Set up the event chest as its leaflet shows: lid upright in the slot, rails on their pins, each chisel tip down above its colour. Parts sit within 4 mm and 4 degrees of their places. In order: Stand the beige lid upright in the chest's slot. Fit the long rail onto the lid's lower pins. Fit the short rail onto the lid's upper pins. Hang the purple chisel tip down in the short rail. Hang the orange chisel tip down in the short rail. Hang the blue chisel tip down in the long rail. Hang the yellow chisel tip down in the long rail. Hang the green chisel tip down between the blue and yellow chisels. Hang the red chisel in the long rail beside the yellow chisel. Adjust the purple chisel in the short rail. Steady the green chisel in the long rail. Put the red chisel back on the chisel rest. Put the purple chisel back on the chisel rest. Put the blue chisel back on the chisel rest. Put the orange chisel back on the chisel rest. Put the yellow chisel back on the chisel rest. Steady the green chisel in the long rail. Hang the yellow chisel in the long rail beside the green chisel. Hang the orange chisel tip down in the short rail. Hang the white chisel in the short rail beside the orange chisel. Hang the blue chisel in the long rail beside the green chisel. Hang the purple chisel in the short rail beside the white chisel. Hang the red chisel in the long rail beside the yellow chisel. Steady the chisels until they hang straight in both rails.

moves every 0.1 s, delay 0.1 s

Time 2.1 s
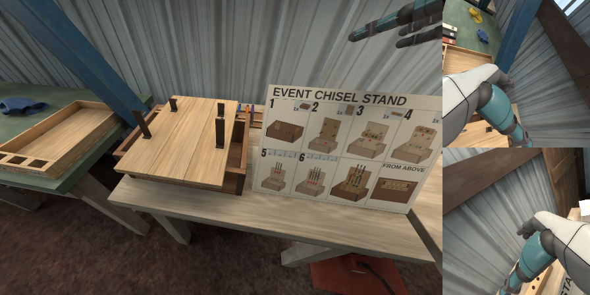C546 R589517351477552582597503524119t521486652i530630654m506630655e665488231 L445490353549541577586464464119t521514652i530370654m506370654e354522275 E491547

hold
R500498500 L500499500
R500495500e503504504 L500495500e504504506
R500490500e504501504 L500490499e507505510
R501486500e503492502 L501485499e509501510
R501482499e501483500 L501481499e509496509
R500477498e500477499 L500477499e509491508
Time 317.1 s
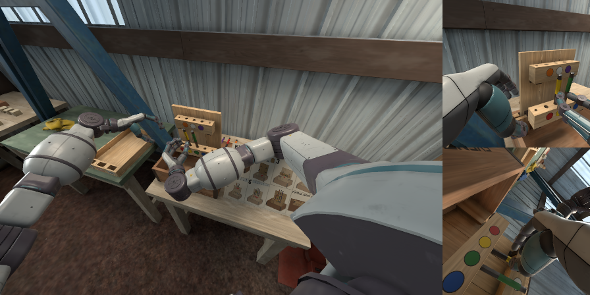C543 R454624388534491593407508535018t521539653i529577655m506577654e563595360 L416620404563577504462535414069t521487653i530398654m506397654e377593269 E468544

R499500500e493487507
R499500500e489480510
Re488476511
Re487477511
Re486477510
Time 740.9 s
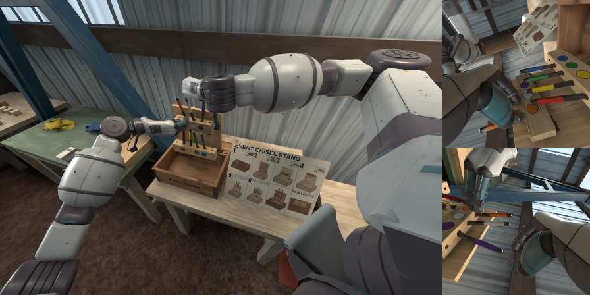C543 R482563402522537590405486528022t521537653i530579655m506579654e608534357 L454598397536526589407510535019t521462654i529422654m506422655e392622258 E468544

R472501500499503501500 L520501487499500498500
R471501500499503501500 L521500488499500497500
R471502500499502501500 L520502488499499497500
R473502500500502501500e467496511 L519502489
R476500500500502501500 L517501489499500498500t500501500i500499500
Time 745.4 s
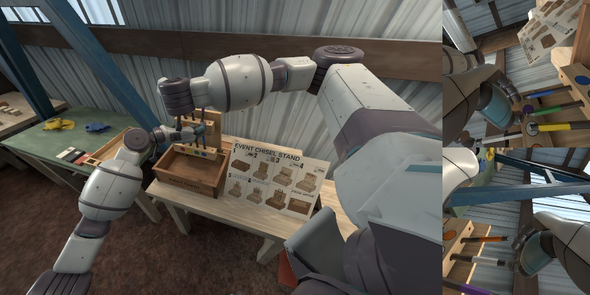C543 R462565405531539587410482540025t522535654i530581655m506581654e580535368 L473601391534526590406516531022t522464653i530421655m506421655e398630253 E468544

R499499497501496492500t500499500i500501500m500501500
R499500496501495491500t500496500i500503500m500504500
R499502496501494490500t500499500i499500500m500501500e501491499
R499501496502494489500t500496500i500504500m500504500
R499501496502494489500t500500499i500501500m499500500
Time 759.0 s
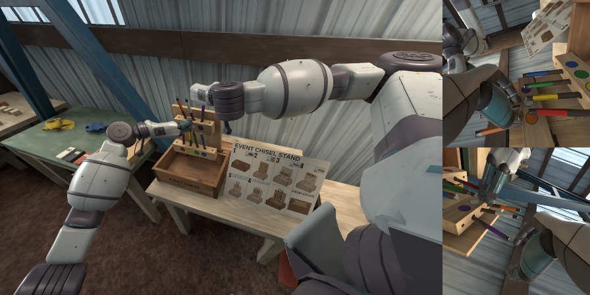C543 R491564400525526593403499526050t521523653i530593655m506593655e615535352 L458600397538526589408521534016t521461653i530424655m506424654e396626257 E468544

hold
L500501500
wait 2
R497498500t501502500i500498500m500499500 L502497499m500499500
R493495500500500501500t501503500i500497500 L504495497t500501500i500499500
R487495500501501502500t500503500i500497500m500497500 L506495495
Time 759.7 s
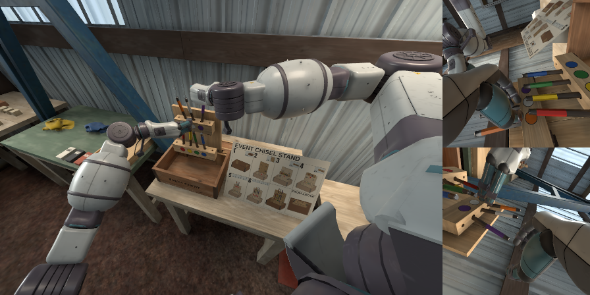C543 R491564400525526593403499526049t521523653i530593655m506593655e615535353 L458600397538526589408521534016t521461653i530424655m506424654e396626257 E468544

R482498501501502502500t500503500i500497500m500499500 L508499493m500499500
R476501501501502503500t500503500m500499500 L511501492
R472502501501502504500t500502500i500496500m500497500e467496517 L513502491501500501500t500501500i500499500m500499500
R469502501501503504500t500501500i500498500m500499500 L515502490
R468502501501503504500t500503500i500497500m500499500 L515502489501499501500m500499500
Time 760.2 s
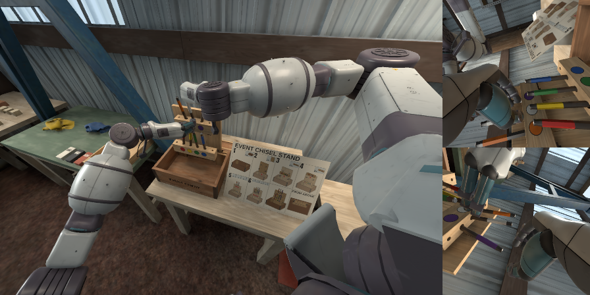C543 R482563401526527593404494529041t522527653i530588655m506590655e604534359 L463599393538526589408520534019t521462653i530422655m506422654e396627255 E468544

R468503501501503504500t500501500i500498500m500498500 L515502489
R469503501502502504500t500504500i500496500m500495500 L514502490500500501500t500501500i500499500m500499500
R470502501502502504500t500505500m500495500e464500512 L513501492500500501500
R473502501501502503500i500496500m500495500 L510501494m500499500
R478502501501502503500t499500500i500498500m500499500 L507502495
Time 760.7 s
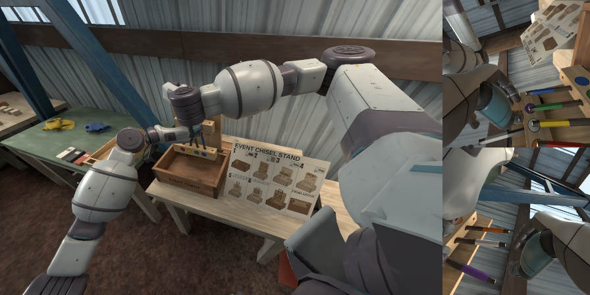C543 R466564402529526592407487533032t522531653i530583655m506585655e584534367 L470600388536526589407518532021t521463653i530421655m506421654e397630252 E468544

R483502501t500502499i500497499m500499499 L503502497
R489502500500501501500t500501500i500498500m500498500 L502505499
R494503500500501501500i500499500m500499500 L501506500
R498504500t500502500i500499500 L501505500
R500506500t500501500m500499500 L500502500
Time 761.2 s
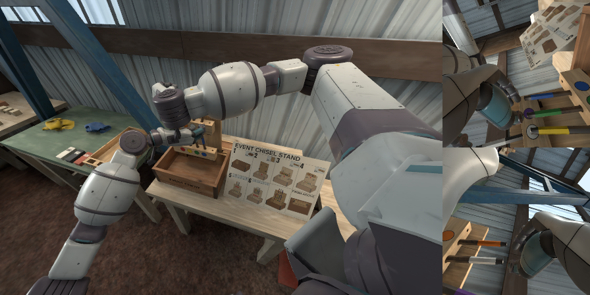C543 R458565402531527591408484536026t522534653i530580655m506582654e574535370 L472602387537526589407518533022t521463653i530421655m506420654e398631251 E468544

Rm499500500
R500502500t500502500i500498500m500499500
Rt500501500i500500501m500499500
Rt500502500i500499500
R500501500500499500500t499501500i500501500m500498500 L500500500501500501500
R501501500500497498500 L500501500
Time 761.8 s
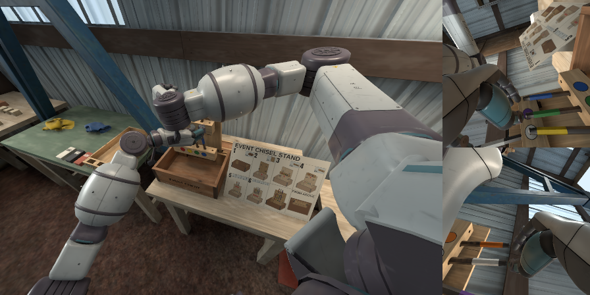C543 R458567402531527591408483536022t522537653i530578655m506581654e574536370 L472602387537526589407518533022t521463653i530421655m506420654e398631250 E468544

R501501500499495497500 L500501500500500501500
R501501500499496498500 L500501501500500501500
R500501501 L499501501
hold
L499501500
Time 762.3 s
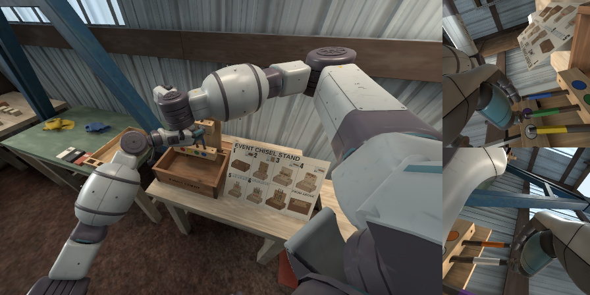C543 R458568402527527593406486531022t521537653i530579655m506579654e577536369 L472603387536526590407516533022t521463653i530421655m506420654e397631251 E468544

hold
hold
hold
hold
R500503500501500501500 L500502500
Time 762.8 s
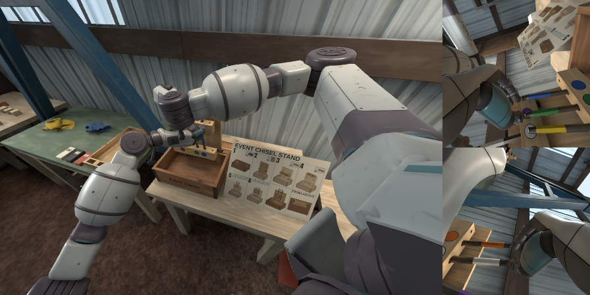C543 R458568402527527593406486531022t521537653i530579655m506579654e577536369 L472603387536526590407516533022t521463653i530421655m506420654e397631250 E468544

R501505500501500502500 L500504500
L500504500
R502501501e501497499 L501502502500500499500
R510500506500502501500t501499500e507497498 L504501510499498499500t501501500
R519499511500504501500e514499496 L507500519499496499500
